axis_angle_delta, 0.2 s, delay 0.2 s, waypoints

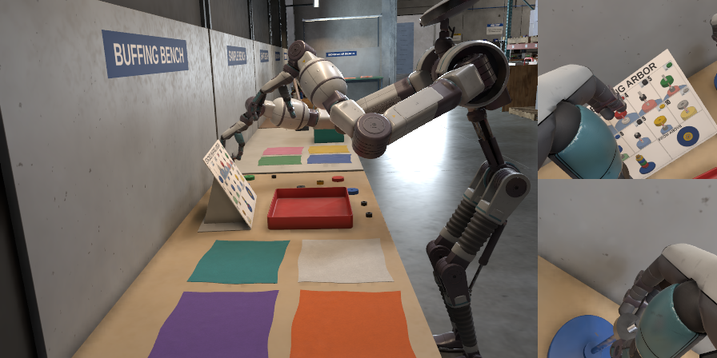R 1007 -154 156, -1 -1 -100, 100 1 -1, 31, tips 22 32 153, 30 82 154, 6 83 154. L 776 151 376, 0 0 -100, -100 0 0, 119, tips 22 14 152, 30 -130 154, 6 -130 154. Base. Camera 614 2005 586, 10 -96 -24, -99 -9 -5

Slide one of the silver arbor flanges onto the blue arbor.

right position: 0.0 0.0 -1.0; rotation: -0.71 0.02 0.70 0.4; gripper: 1.6; thumb: 0.1 1.5 -0.4; index: 0.0 -0.9 -0.2; middle: 0.0 -0.4 -0.1
left position: 0.0 -0.1 0.0; rotation: -0.98 0.02 -0.22 0.1
base: -0.1 0.0 0.0
